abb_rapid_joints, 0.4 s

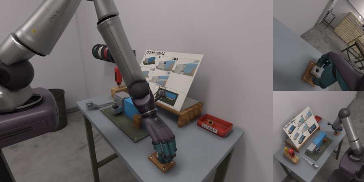R joints 23 46 -7 111 -81 28 138, 416 -302 45, 0 0 -100, 0 -100 0, 42, tips 15 18 124, 21 75 125, 4 75 126, -13 76 122, -27 78 110. Torso joints 775. Base. Camera 116 -547 416, 57 74 -35, 79 -61 -1
MoveAbsJ [23.1,46.0,-7.0,111.1,-81.1,27.6,138.1], vmax, fine, tool0;
g_MoveTo 41.8;
Set_thumb [14.7,18.2,124.4];
Set_index [20.5,74.8,125.5];
Set_middle [4.0,75.3,125.6];
Set_ring [-12.9,75.7,121.6];
Set_little [-27.3,78.1,109.6];
Set_torso [774.7];
Set_base [0.0,0.0,0.0];

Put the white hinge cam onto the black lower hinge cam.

MoveAbsJ [22.6,47.2,-7.6,110.9,-82.4,27.0,140.2], vmax, fine, tool0;
g_MoveTo 33.3;
Set_thumb [14.7,25.2,124.4];
Set_index [20.5,68.8,125.5];
Set_middle [4.0,69.3,125.6];
Set_ring [-12.9,69.7,121.6];
Set_little [-27.3,74.1,109.6];
Set_base [-0.2,0.2,0.0];
